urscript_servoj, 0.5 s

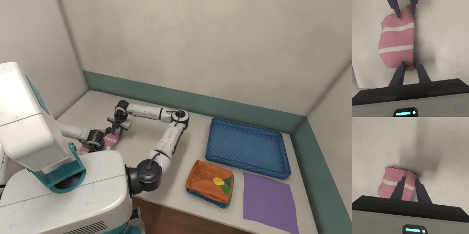R joints 92 45 -91 105 -93 71 98, 502 -130 45, 21 24 -95, -56 -76 -32, 35. L joints 118 -4 -111 110 -87 75 72, 372 -22 47, 35 15 -93, -56 -76 -33, 35. Torso joints 242. Base. Camera -267 -194 887, 67 -28 -69, -32 -94 7
servoj([1.5984, 0.7791, -1.5933, 1.8384, -1.6169, 1.2447, 1.7104]) # right
rq_move(186) # right
servoj([2.0599, -0.0636, -1.9326, 1.9281, -1.5146, 1.3165, 1.2547]) # left
rq_move(185) # left
set_torso([0.242])
set_base([0.000, 0.000, 0.0000])

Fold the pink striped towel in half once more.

servoj([1.6404, 0.7918, -1.5992, 1.8496, -1.5720, 1.3541, 1.7022]) # right
servoj([2.0587, -0.0539, -1.8838, 1.9205, -1.4712, 1.2750, 1.2531]) # left
